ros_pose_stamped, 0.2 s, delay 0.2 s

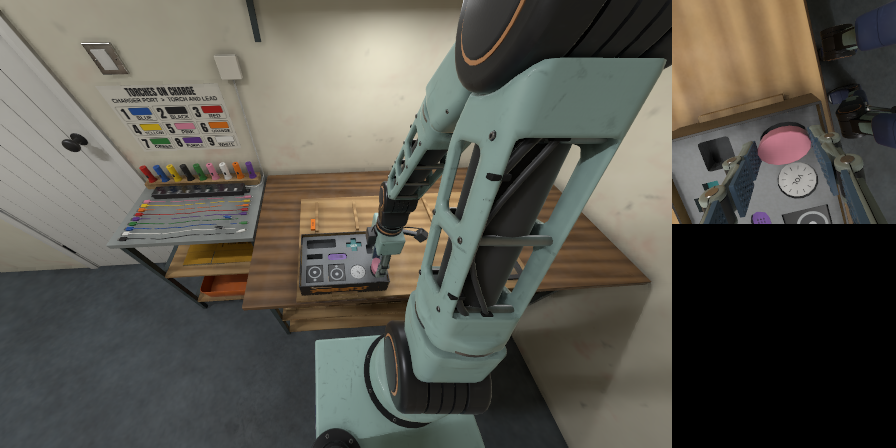R 321 -23 116, 0 -1 -100, -100 0 0, 53. Base. Camera -4 130 724, 62 -4 -78, -7 -100 0
pose: {position: {x: 0.3214, y: -0.0234, z: 0.1165}, orientation: {x: 0.706, y: -0.708, z: 0.002, w: 0.002}}
gripper: {position: 0.0527}
base: {forward: 0.0000, left: 0.0000, turn_left: 0.000}

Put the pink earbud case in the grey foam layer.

pose: {position: {x: 0.3214, y: -0.0232, z: 0.1090}, orientation: {x: 0.706, y: -0.709, z: 0.002, w: 0.000}}
gripper: {position: 0.0451}
base: {forward: -0.0001, left: 0.0000, turn_left: 0.000}
